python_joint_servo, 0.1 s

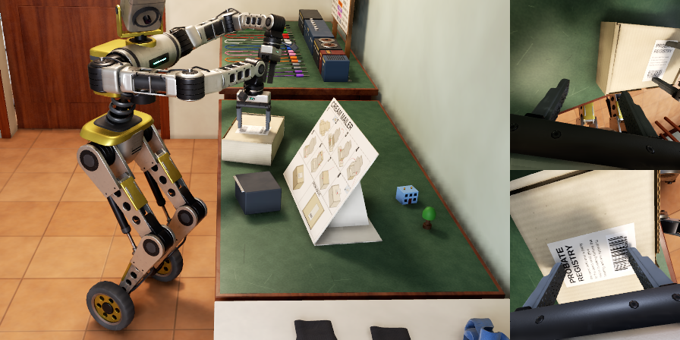R joints 91 -3 -91 75 -90 88 -25, 430 93 95, 3 1 -100, -97 -23 -3, 88. L joints 122 79 -109 110 116 -88 36, 375 314 189, 3 -34 -94, 7 -94 34, 70. Torso joints 328. Base. Camera 1283 -1724 915, -38 81 -44, 90 43 3
right.servo_j([1.594, -0.054, -1.594, 1.311, -1.567, 1.543, -0.433])
right.gripper.move(0.088)
left.servo_j([2.129, 1.387, -1.908, 1.921, 2.022, -1.532, 0.621])
left.gripper.move(0.070)
torso.move(0.328)
base.move(0.000, 0.000, 0.000)

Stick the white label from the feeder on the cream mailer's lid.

right.servo_j([1.654, -0.037, -1.551, 1.357, -1.529, 1.591, -0.403])
